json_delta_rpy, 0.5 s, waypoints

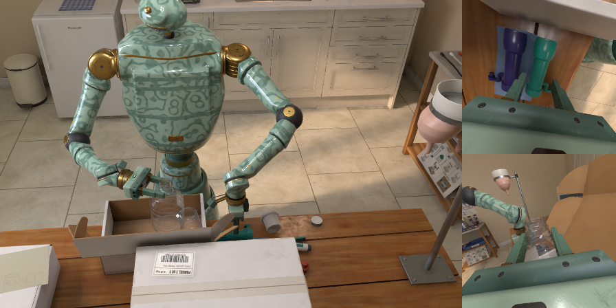R 486 -27 281, 39 92 0, 92 -39 0, 47. L 476 204 82, 1 0 -100, -100 -2 -1, 50. Base. Camera 1565 87 1285, -78 7 -63, 8 100 1

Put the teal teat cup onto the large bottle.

{"right": {"position": {"x": 0.1, "y": -0.3, "z": 0.1}, "grip": 0.27}, "left": {"position": {"x": -0.6, "y": 0.3, "z": -62.5}, "rotation": {"roll": 0.0, "pitch": 0.0, "yaw": -0.4}}, "base": {"forward": 0.2, "left": 0.2, "turn_left": 0.0}}
